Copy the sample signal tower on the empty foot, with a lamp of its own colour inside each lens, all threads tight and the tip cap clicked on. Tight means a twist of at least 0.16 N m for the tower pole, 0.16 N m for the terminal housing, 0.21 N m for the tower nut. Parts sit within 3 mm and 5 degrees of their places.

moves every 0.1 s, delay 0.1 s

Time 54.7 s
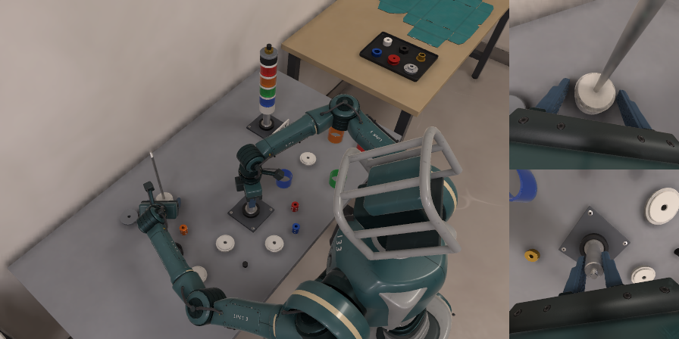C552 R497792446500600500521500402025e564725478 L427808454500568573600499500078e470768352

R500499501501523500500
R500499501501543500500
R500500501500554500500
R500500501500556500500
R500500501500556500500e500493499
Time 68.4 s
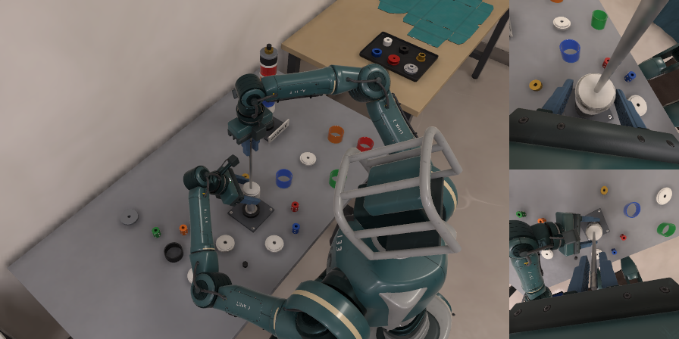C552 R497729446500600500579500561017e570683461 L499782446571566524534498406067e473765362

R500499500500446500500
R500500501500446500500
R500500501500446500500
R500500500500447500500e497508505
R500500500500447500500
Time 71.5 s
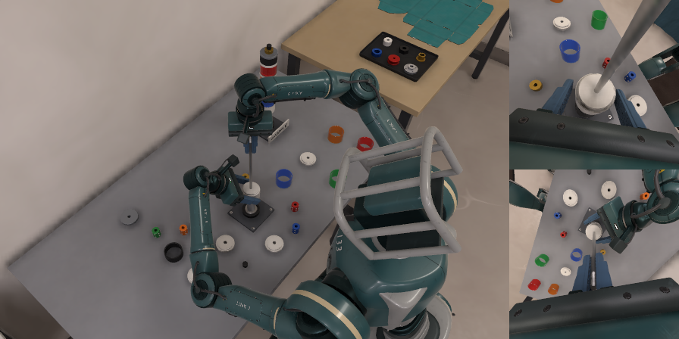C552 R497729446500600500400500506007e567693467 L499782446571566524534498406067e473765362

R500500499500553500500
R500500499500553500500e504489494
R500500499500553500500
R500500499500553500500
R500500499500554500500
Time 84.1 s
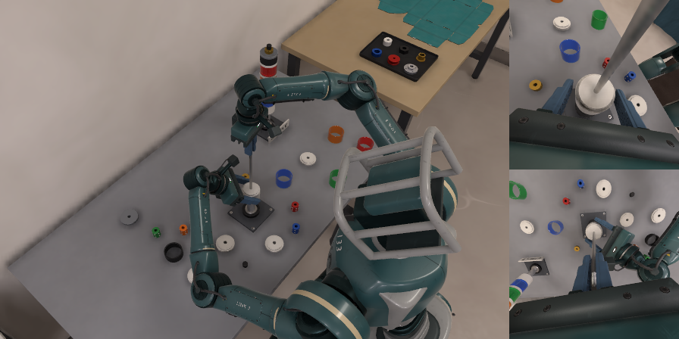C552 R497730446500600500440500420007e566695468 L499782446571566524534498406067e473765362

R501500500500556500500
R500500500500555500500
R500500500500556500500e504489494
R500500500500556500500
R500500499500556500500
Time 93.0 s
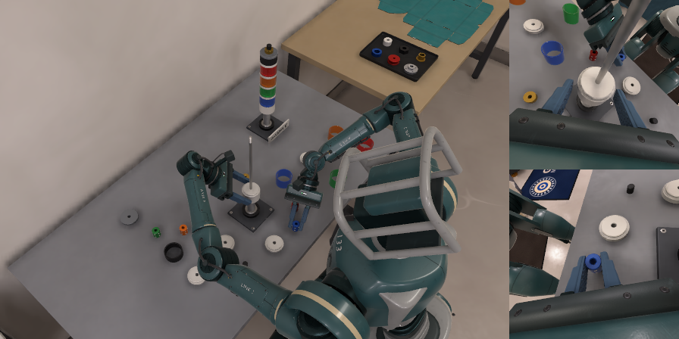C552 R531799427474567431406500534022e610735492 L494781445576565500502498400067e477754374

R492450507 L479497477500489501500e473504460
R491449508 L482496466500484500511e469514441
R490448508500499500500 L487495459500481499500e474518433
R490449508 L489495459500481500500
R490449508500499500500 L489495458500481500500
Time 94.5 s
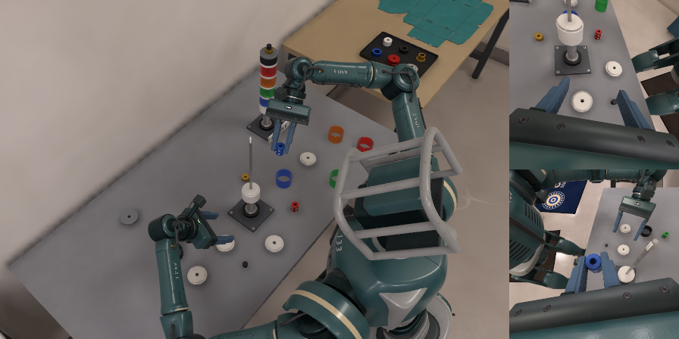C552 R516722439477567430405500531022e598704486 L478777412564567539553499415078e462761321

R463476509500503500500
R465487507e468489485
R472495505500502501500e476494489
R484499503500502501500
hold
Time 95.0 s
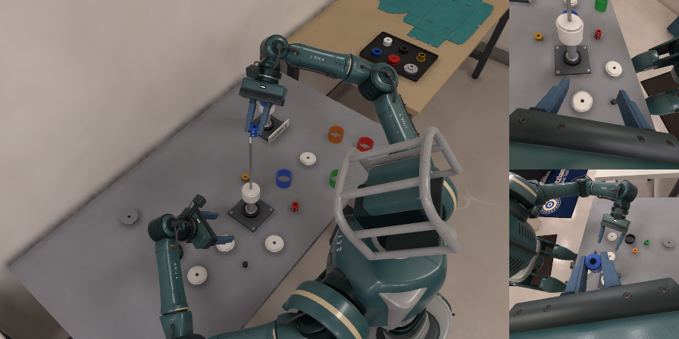C552 R498708444475567430406500533022e582698479 L478777412564567539553499415078e462761321

hold
R500500500
R500501500
R500505500
R500509501
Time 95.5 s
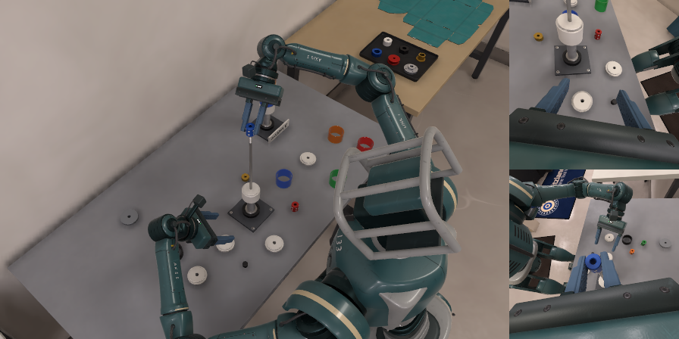C552 R496709444474567430406500535022e581698479 L478777412564567539553499415078e462761321

R500511501
R500511501
R500517500
R500525500
R500533500
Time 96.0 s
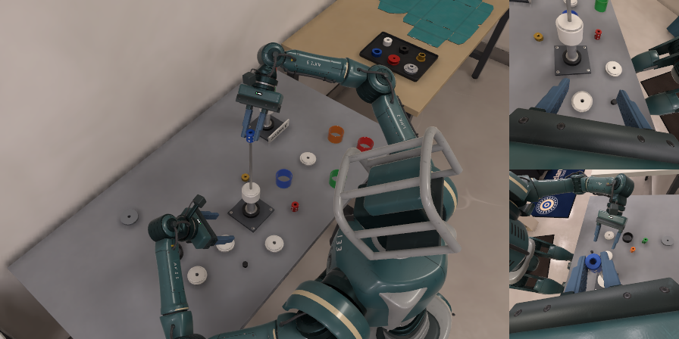C552 R496716444474567431406500535022e582701481 L478777412564567539553499415078e462761321

R500538500
R500540500e505514507
R500540500
R500540500
R500540501
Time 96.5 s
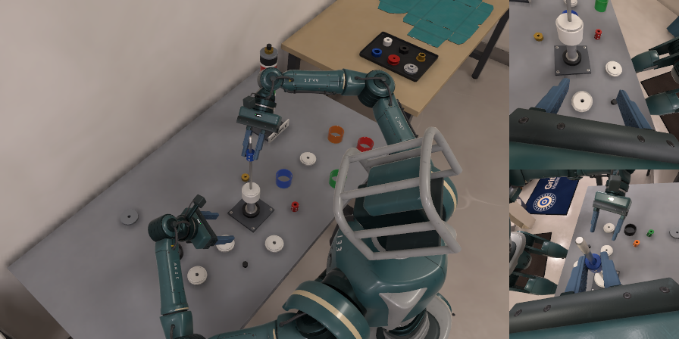C552 R496734444474567430406500535022e584709485 L478777412564567539553499415078e462761321

R500540501
R501540500
R500540500e500513503
R500539500e498512502
R500537500e498514502
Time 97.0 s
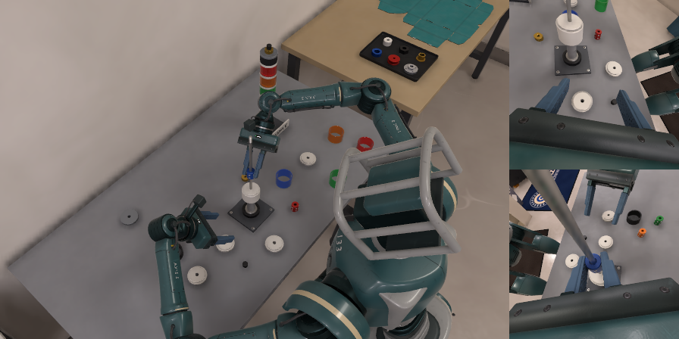C552 R496758444474567430406500535022e585718488 L478777412564567539553499415078e462761321

R500534500e498516502
R500524500
R500514500
R500506500
hold
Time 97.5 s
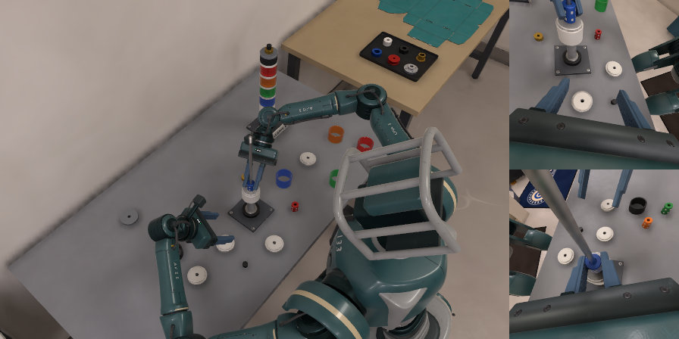C552 R496771444474567430406500534022e585724488 L478777412564567539553499415078e462761321

R500500500
hold
R500500500500500500513
hold
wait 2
R501500502 L501500501500499500500
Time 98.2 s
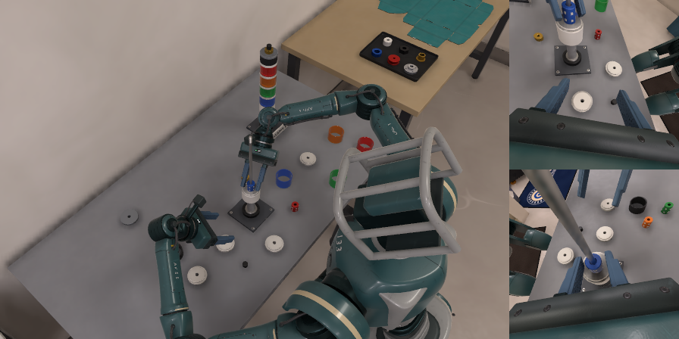C552 R496771444474567431406500534035e584725488 L478777412564567539553499415078e462761321

R505499514 L508501504500494500500
R510498526 L516502508500490500500
R517501534 L525503512500485500500
R523507536499500500507 L530504514500482500500
R530514537498500500500 L532503515500480500500
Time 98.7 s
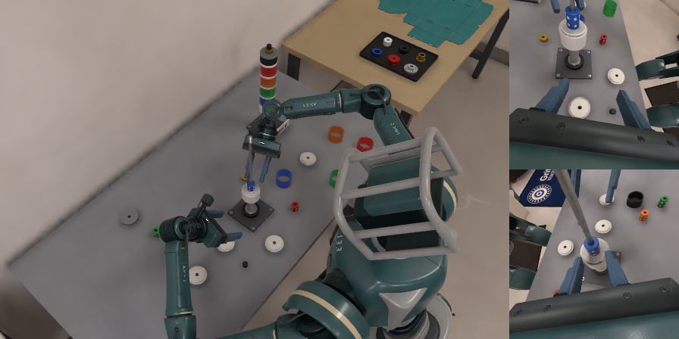C552 R500771453474567431406500535035e589726490 L484777415558567547564499423078e463763319

R534519537497500501513e530509505 L533503515500480500500
R537522537 L532503515500481500500
R538522537498499501508 L532504515500481500500
R537522537497500501500 L532503515500480499500
R537523537497500501507 L532503514500480499500
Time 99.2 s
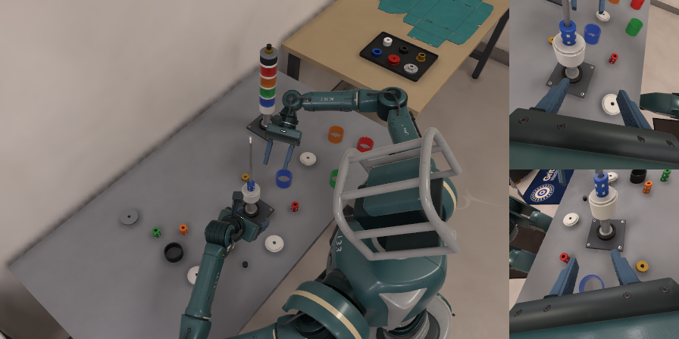C552 R518780473473564428406500534057e604731492 L501779423536568564587500451078e464766319

R538523536498500500500 L531504515500480500500
R538523536498500500508 L530505518500480500500
R538523536498500501500e507507500 L527506523500480500500
R536522535498499501507e502508499 L523507528500480500500
R531519530498499500500 L520509535501480500500
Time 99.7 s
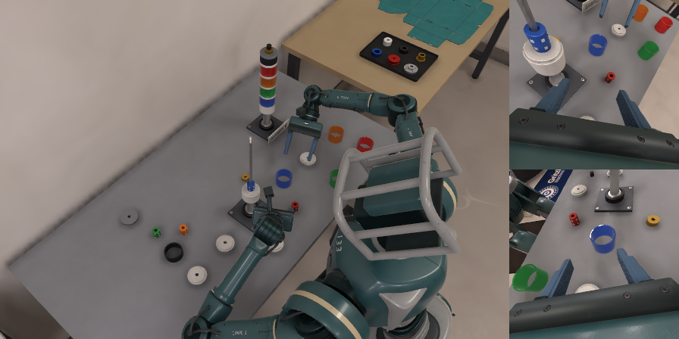C552 R538792492472560425406500535072e612738492 L517782433511568572599500485078e469774338

R523515522498500500500 L517512541500480500500
R512508512 L512514547500481500500
L507516551500483500500e524492547
L503517552500485500500e513476544
L499516552500487500500e509467542
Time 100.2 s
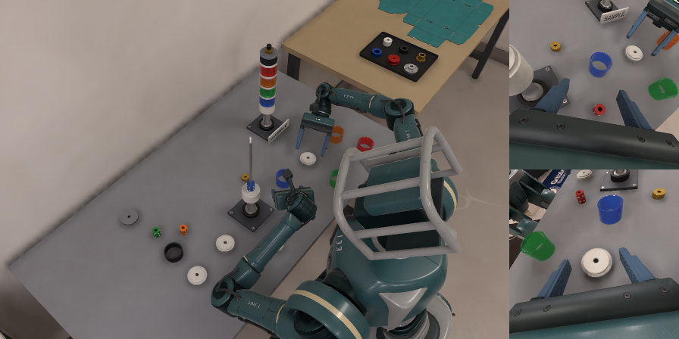C552 R548798502472558423406500535079e611742492 L525787452488568572599500516078e485779365

R500500500 L497514544500490500500e509469534
L497510533500493500500e508473526
L497506518500496500500e504483514
hold
hold
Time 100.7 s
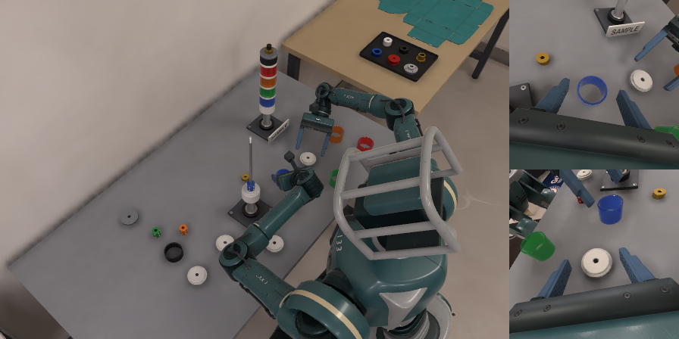C552 R548798502472558423406500534079e611741492 L525795475473568568593501536078e489765382

hold
L499507503e498496501
L498515505e498492503
L498520506e499491504
L497520506e500492504
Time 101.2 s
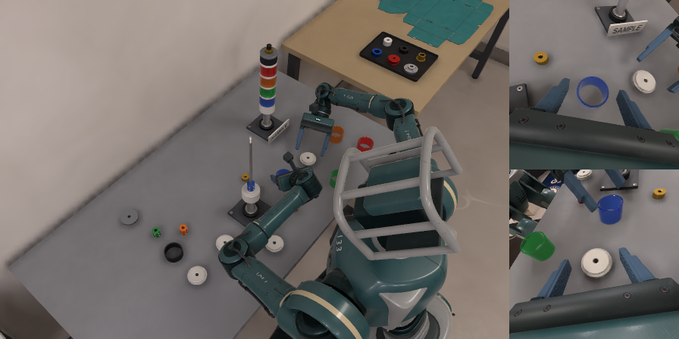C552 R548798502472558423406500534079e611741492 L524798476473568568593501536078e489763382

L498517505e500493504
L499511503e500494503
hold
L500501500
hold
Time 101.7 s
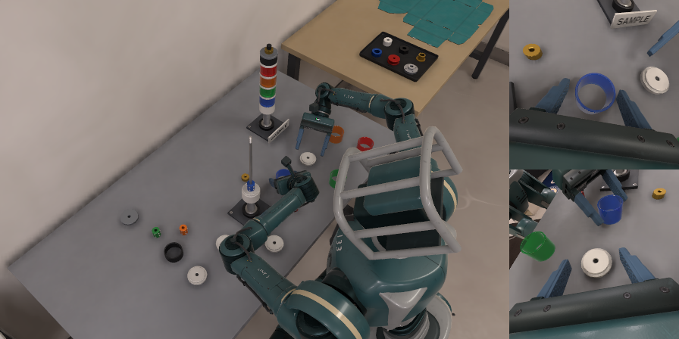C552 R548798502472558423406500534079e611741492 L523805478473567569593501536078e489760384

L500500500500500500472
L500500500
hold
hold
hold
hold
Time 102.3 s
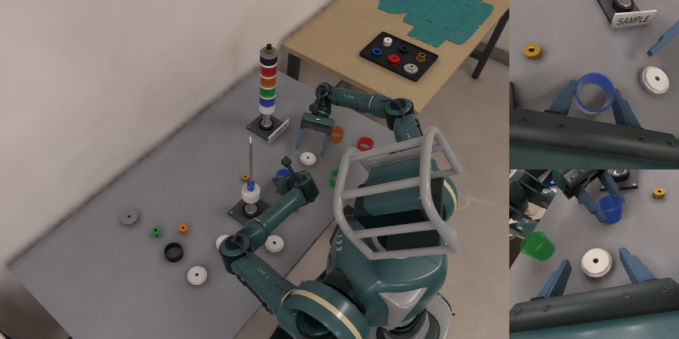C552 R548798502472558423406500534079e611741492 L523805478473567569593501536056e489760384

L500493500
L499480500500500500492
L498465498
L495453495500499500500
L494447493
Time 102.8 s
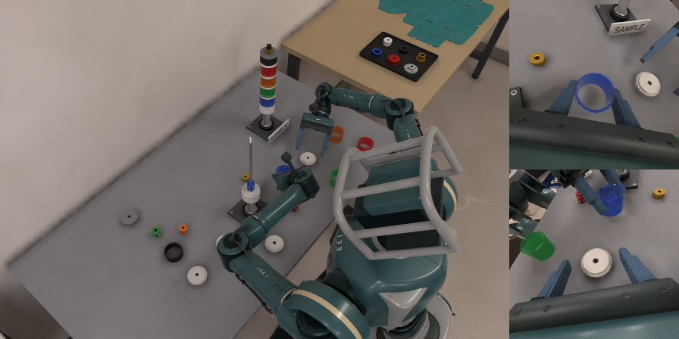C552 R548798502472558423406500534079e611741492 L523797478473567569593501536056e487756384

L493446492500498500500
L493447492
L492447492
L492446492499499500500
L492446492500498500500
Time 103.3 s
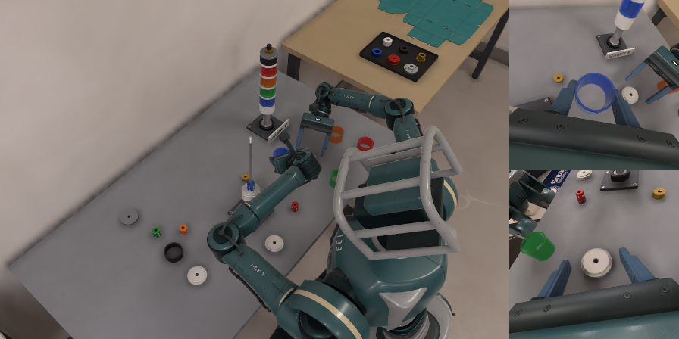C552 R548798502472558423406500534079e611741492 L519769474472568568593501538055e482743384

L493446492
L493447491500499500500
L492446491500499500500
L492446492500498500500
L491447491
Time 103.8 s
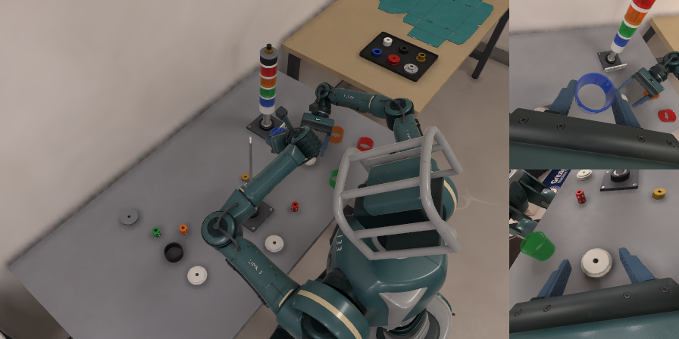C552 R548798502472558423406500534079e611741492 L515740469471568567592500540055e480728383

L490448489
L486450485
L483454482
L480465479500501500500
L477479476500502500500
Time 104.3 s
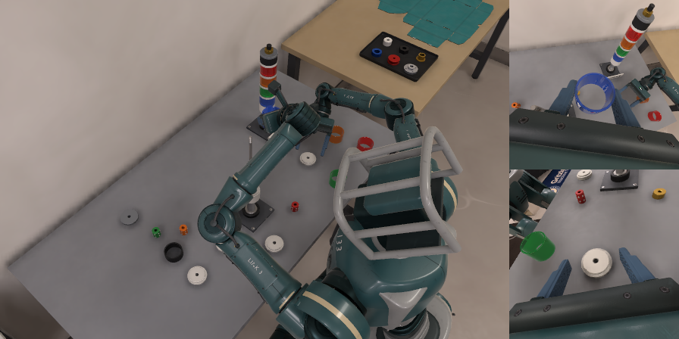C552 R548798502472558423406500534079e611741492 L509716463470568567591500541055e480713379

L474493474500503500500
L473503472500503500500
L478512477500502500500
L487519486499501500500
L496529495499501500500
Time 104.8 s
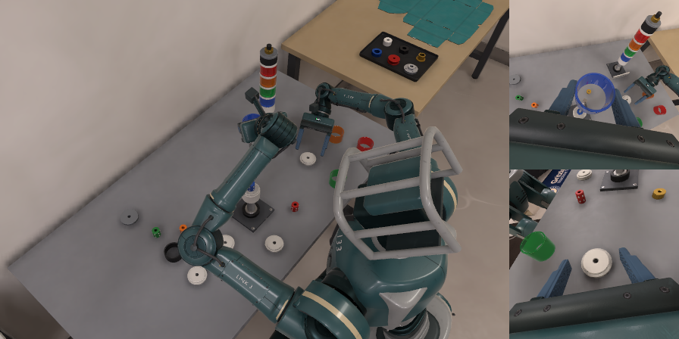C552 R548798502472558423406500534079e611741492 L497709450473568568593500537055e469716367

L499538500
L499544501
L500545500
L501545500
L500545500
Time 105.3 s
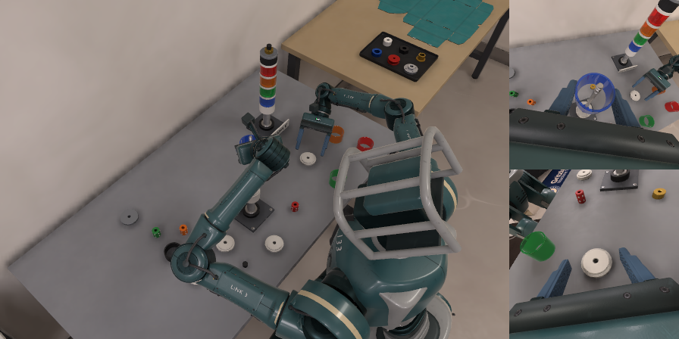C552 R548798502472558423406500534079e611741492 L495730448474568568593500536055e465729362

L500545500
L500545500
L500545500
L500545500
L500541500
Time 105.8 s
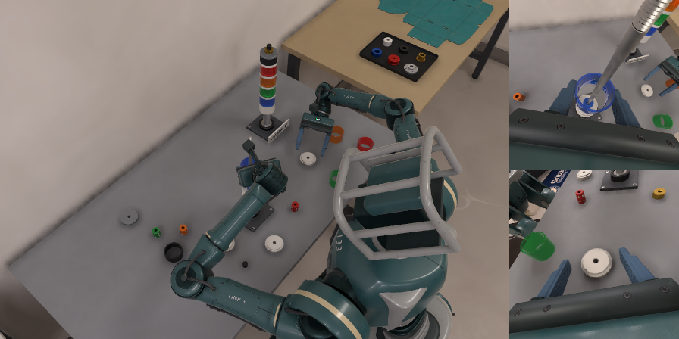C552 R548798502472558423406500534079e611741492 L495751448474568568593500536055e464743358

L500534500
L500524499
hold
hold
hold
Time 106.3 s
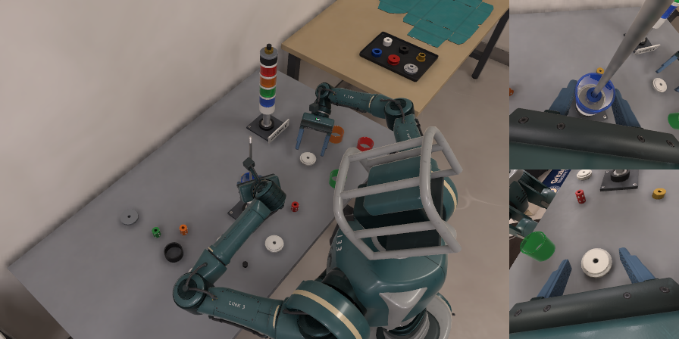C552 R548798502472558423406500534079e611741492 L495769447474568568593500536055e464752354

hold
R498508495 L501504501
R497516491 L501508501
R497517491 L501509500
R498512494 L500507500
